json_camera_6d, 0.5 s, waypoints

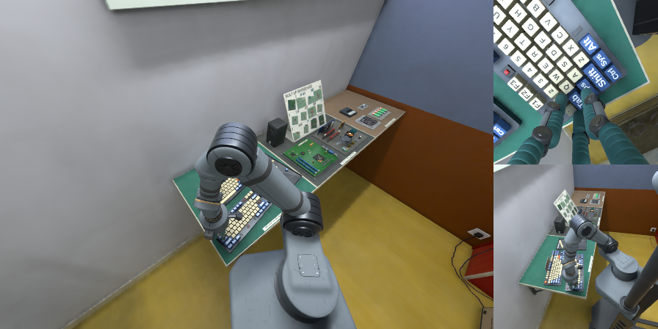R -116 306 731, 0 67 74, 77 48 -43, 23. Base. Camera 790, 0 -67 -74
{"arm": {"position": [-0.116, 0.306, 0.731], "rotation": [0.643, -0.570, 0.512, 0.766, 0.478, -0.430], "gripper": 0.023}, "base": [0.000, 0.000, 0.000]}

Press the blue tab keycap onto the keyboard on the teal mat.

{"arm": {"position": [-0.116, 0.305, 0.731], "rotation": [0.643, -0.569, 0.513, 0.766, 0.478, -0.430], "gripper": 0.038}, "base": [0.000, 0.000, 0.000]}
